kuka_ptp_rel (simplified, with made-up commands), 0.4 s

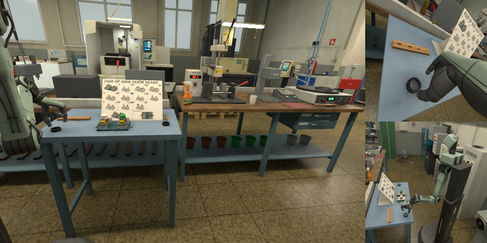R joints -90 4 119 -34 -102 50, 186 443 918, 1 0 -100, 90 44 1, 38, tips 19 17 149, 19 96 150, 8 52 90, -13 48 80. Torso joints 686. Base. Camera 221 -726 1320, 56 75 -37, 81 -58 5

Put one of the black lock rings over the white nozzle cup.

PTP_REL {A1 -1.41, A2 -0.42, A3 -2.43, A4 -0.28, A5 1.70, A6 2.59}
GRIP(38.6)
